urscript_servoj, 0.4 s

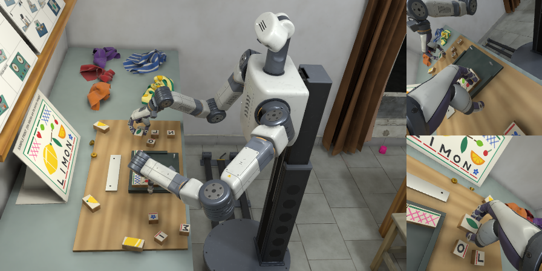R joints 20 16 -22 112 0 -95 37, 546 -190 891, 0 -1 -100, 97 -25 0, 31, tips 15 25 124, 24 70 126, 6 71 125, -10 43 56, -22 42 51. L joints 66 48 -81 95 107 -65 -67, 483 150 891, 0 0 -100, 24 97 0, 52, tips 15 -13 125, 24 -80 125, 7 -80 125, -10 -40 66, -21 -39 59. Torso joints 729. Base. Camera 471 1316 2029, -11 -79 -61, -99 8 7
servoj([0.3482, 0.2865, -0.3817, 1.9611, 0.0062, -1.6567, 0.6420]) # right
rq_move(173) # right
set_thumb([0.015, 0.025, 0.124]) # right
set_index([0.024, 0.070, 0.126]) # right
set_middle([0.006, 0.071, 0.125]) # right
set_ring([-0.010, 0.043, 0.056]) # right
set_little([-0.022, 0.042, 0.051]) # right
servoj([1.1555, 0.8400, -1.4170, 1.6597, 1.8735, -1.1281, -1.1667]) # left
rq_move(117) # left
set_thumb([0.015, -0.013, 0.125]) # left
set_index([0.024, -0.080, 0.125]) # left
set_middle([0.007, -0.080, 0.125]) # left
set_ring([-0.010, -0.040, 0.066]) # left
set_little([-0.021, -0.039, 0.059]) # left
set_torso([0.729])
set_base([0.000, 0.000, 0.0000])

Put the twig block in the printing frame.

servoj([0.3760, 0.3822, -0.4467, 1.9724, 0.4466, -1.4719, 0.1875]) # right
rq_move(213) # right
set_thumb([0.016, 0.037, 0.121]) # right
set_index([0.023, 0.065, 0.125]) # right
set_middle([0.006, 0.065, 0.123]) # right
servoj([1.1439, 1.0678, -1.4856, 1.9015, 1.5526, -0.7587, -0.4431]) # left
set_base([0.000, 0.000, -0.0001])
